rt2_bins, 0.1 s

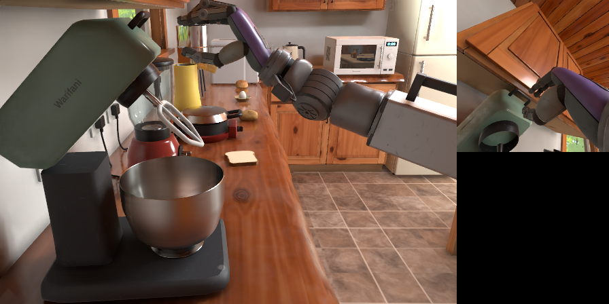R 370 713 447, 15 98 -10, 12 8 99, 32, tips 15 24 122, 21 71 123, 4 71 123, -13 71 120, -27 73 107. Camera -234 637 477, 93 2 -36, 2 -100 -1

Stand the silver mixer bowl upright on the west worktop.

0 125 120 117 118 132 119 168 128 128 128 128 128 128 128 128 128 128 128 128 128 128 128
